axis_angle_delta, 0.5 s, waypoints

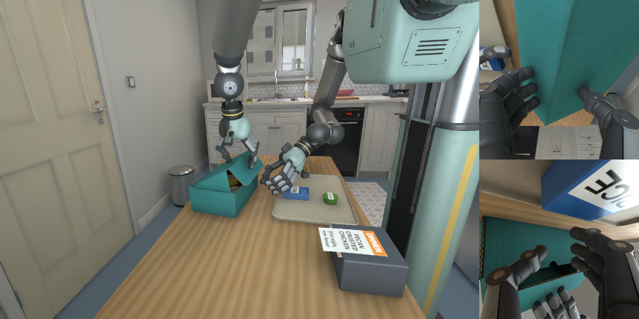R 379 15 54, 73 38 -58, -46 89 0, 30, tips 0 -25 144, 23 23 147, 0 23 146, -23 23 146. L 470 15 137, -5 -29 -96, 98 -20 1, 53, tips 0 34 145, 23 -40 147, 0 -37 147, -23 -33 146. Base. Camera 425 684 359, 6 -95 -32, -100 -5 -4

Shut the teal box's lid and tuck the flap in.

right position: 0.0 0.0 0.0; gripper: 3.0; thumb: 0.0 0.0 0.0; index: 0.0 0.0 0.0; middle: 0.0 0.0 0.0; ring: 0.0 0.0 0.0
left position: 0.3 -0.5 -1.5; rotation: -0.30 -0.50 -0.81 6.4; gripper: 5.9; thumb: 0.0 0.7 0.1; index: 0.0 0.6 0.0; middle: 0.0 0.0 0.0; ring: 0.0 -0.3 0.0
base: 0.0 0.0 0.0
